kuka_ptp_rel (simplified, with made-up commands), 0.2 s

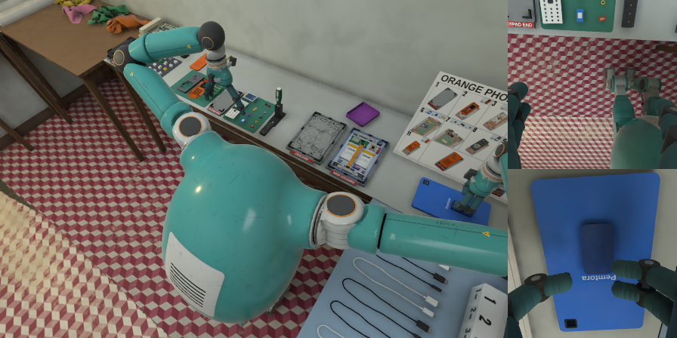R joints 110 105 -89 95 104 -80 -170, 469 -500 31, -1 -1 -100, -100 -6 1, 36, tips 0 -27 130, 12 26 131, -12 26 131. L joints 129 108 -57 139 -46 104 -22, 278 280 199, 0 0 -100, 0 -100 0, 126, tips 0 75 145, 12 -74 147, -12 -74 147. Torso joints 365. Base. Camera -210 -256 827, 42 38 -82, 59 -80 -6

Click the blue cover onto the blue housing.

R: PTP_REL {A1 0.11, A2 -0.43, A3 0.06, A4 -0.12, A5 -0.14, A6 -0.24, A7 0.36}
R: GRIP(35.9)
L: PTP_REL {A1 -0.42, A2 0.42, A3 -0.34, A4 -0.29, A5 -0.48, A6 -0.12, A7 -0.91}
SET_base({forward -8.1, left -7.3, turn_left 0.19})
